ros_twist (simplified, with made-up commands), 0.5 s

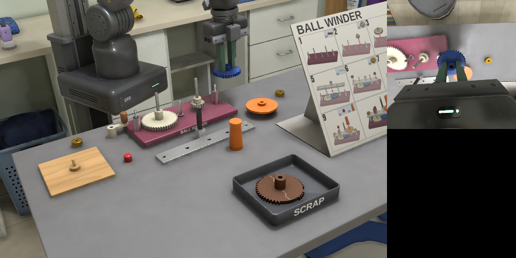R 522 -6 121, 0 0 -100, 32 95 0, 21. Camera 1176 -895 543, -58 65 -48, 77 63 -7

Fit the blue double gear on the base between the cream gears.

twist: {linear: {x: -0.071, y: -0.211, z: 0.053}, angular: {x: 0.00, y: 0.00, z: 0.00}}
gripper: {position: 0.000}
